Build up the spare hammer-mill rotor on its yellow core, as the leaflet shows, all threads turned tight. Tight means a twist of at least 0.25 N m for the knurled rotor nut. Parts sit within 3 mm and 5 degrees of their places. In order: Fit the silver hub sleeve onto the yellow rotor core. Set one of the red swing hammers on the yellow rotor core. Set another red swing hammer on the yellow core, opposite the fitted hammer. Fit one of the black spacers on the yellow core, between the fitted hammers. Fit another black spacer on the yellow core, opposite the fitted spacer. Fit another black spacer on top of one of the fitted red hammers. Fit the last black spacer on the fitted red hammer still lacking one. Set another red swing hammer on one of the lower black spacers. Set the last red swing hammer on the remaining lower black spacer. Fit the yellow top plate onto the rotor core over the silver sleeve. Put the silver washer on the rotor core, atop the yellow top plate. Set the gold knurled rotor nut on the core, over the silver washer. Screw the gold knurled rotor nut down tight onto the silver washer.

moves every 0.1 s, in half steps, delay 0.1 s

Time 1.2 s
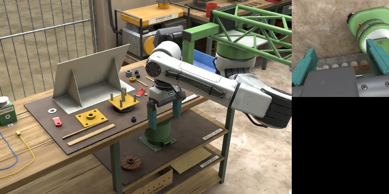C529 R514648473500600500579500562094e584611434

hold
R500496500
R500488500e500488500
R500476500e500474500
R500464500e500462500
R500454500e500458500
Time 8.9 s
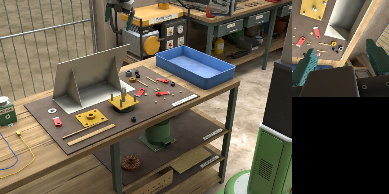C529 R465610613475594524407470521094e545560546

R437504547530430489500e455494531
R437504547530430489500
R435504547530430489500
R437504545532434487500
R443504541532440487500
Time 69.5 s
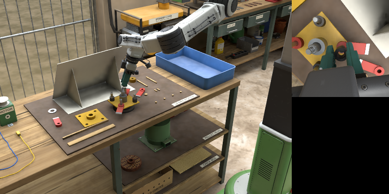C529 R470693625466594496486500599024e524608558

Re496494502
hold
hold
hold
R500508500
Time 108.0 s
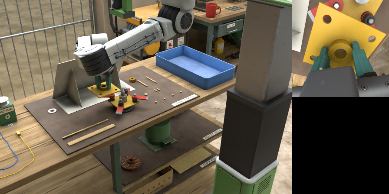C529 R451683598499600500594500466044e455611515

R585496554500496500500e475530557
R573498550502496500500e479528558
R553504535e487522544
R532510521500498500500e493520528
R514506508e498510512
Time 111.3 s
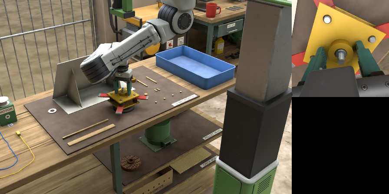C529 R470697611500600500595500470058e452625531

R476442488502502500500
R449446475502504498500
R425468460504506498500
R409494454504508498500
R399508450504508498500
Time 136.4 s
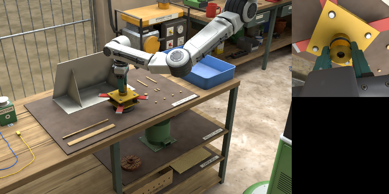C529 R470692611500600500531500595038e533633558

R502500500500614500500
R500500500500614500500
R500500498500614500500
R500498498500614500500e492476492
R500498498500614500500
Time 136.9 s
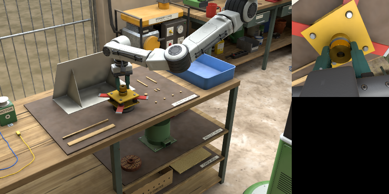C529 R470692611500600500597500522038e531627556

R500498498500616500500
R500498500500616500500e492478496
R500498500500614500500
R500498498500614500500
R500498498500614500500e492480498
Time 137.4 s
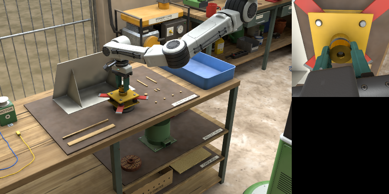C529 R470692611500600500569500428038e529622554

R500498498500610500500
R500498500500584500500
R500500500500554500500
R500500500500526500500
R500500500500510500500
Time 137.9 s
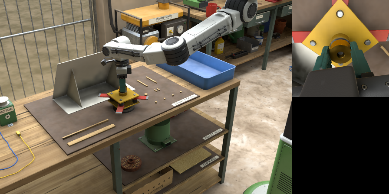C529 R470692611500600500502500400038e528619554

hold
hold
R500500500500500500510
R500500500500500500509
hold
hold
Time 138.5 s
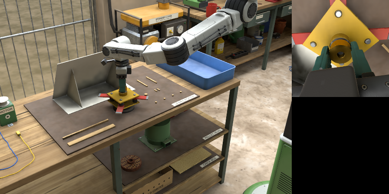C529 R470692611500600500500500400044e528618554

R500498500500496500500
R500498500500484500500
R500500500500466500500
R502500500500436500500e502504500
R502500498500410500500
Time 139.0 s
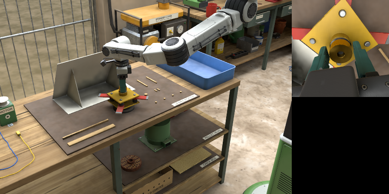C529 R470692611500600500518500402047e529619554

R500498498500396500500
R500500500500394500500
R500500502500394500500e504512502
R500498500500394500500
R500498500500392500500
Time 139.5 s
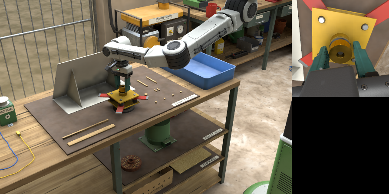C529 R470692610500600500589500455047e530623554

R502500500500392500500
R500500500500394500500e504516506
R500500500500394500500
R500498500500394500500
R502500500500394500500
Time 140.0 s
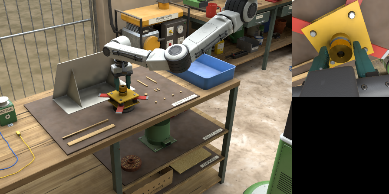C529 R470692610500600500588500548047e532627555

R500500500500392500500e506518508
R500500502500392500500
R500498500500394500500
R502500500500394500500
R500500500500394500500e506520510
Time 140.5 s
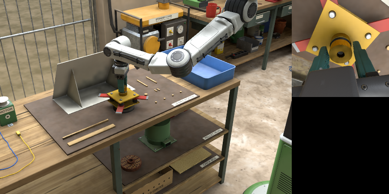C529 R470692610500600500511500599047e534633558

R500500500500394500500
R500498500500394500500
R502500502500394500500e508524514
R500500500500392500500
R500500500500392500500
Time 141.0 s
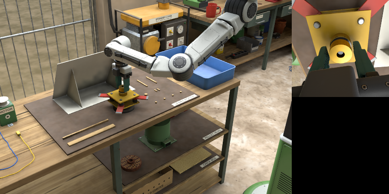C529 R470692611500600500425500566047e536640561

R500498500500394500500e510524516
R500500500500398500500
R500500498500420500500
R502500500500448500500
R500498500500476500500
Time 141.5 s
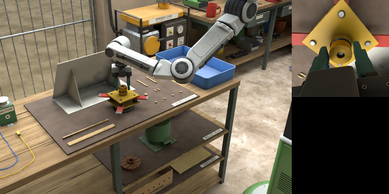C529 R470692610500600500401500484047e539647566

R500498500500492500500
hold
R500500500500500500481
R500500500
hold
hold
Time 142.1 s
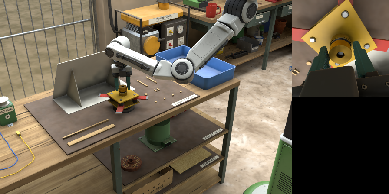C529 R470692610500600500402500480044e539647566

hold
hold
R500500500500504500500
R500500500500516500500e498490492
R500500500500534500500
R500500500500566500500
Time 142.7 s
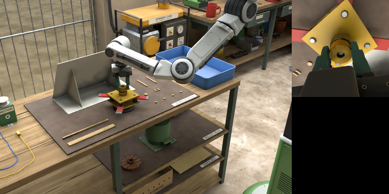C529 R470692610500600500401500485039e538646566

R500500500500596502500
R500500500500610502500e490474480
R500500500500612500500
R500500500500612500500
R502500500500614500500e490472482
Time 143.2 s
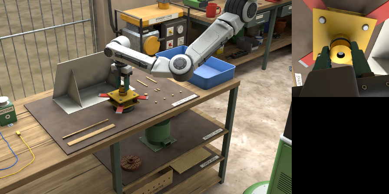C529 R470692610500600500421500561039e536640562

R502500500500614500500
R502500500500612500500
R502500500500612500500e492474486
R502500500500614500500
R502500500500614500500
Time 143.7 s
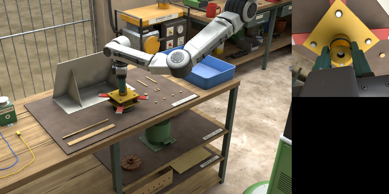C529 R470692611500600500511500599039e534634558

R502500500500612500500
R502500498500612500500e492476490
R502498498500614500500
R502498498500614500500
R502498498500612498500e492476494
